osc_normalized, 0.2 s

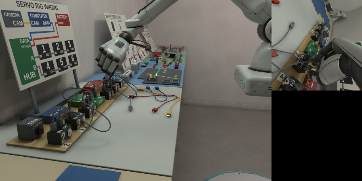R 783 153 96, 48 4 -87, -1 100 4, 2, tips 30 47 177, 30 88 178, 8 53 98, -14 52 85, -30 52 79. Base. Camera 407 1161 344, 22 -94 -28, -97 -23 1

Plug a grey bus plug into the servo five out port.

[0.004, -0.007, 0.001, 0.000, 0.000, 0.000, 0.96, 0.000, 0.000, 0.000, 0.000, 0.000, 0.000, 0.000, 0.000, 0.000, 0.000, 0.000, 0.000, 0.000, 0.000, 0.000, 0.000, 0.000, 0.000]
